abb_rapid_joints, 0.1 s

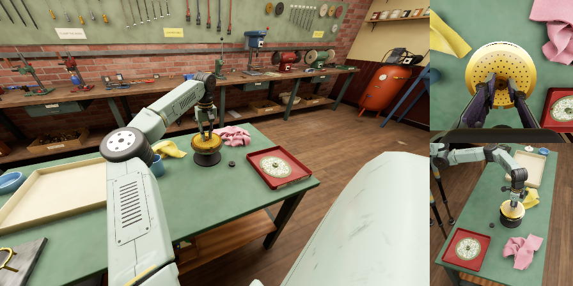R joints 5 105 82 66 79 103 125, 699 -389 134, 0 0 -100, -32 -95 0, 24. Torso joints 591. Base. Camera 224 -55 516, 63 -51 -59, -63 -78 0
MoveAbsJ [4.9,105.5,81.9,66.2,78.6,103.5,124.8], vmax, fine, tool0;
g_MoveTo 23.9;
Set_torso [591.0];
Set_base [0.0,0.0,0.0];

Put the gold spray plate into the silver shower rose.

MoveAbsJ [4.8,105.4,81.9,66.5,78.6,103.4,124.7], vmax, fine, tool0;
g_MoveTo 12.9;
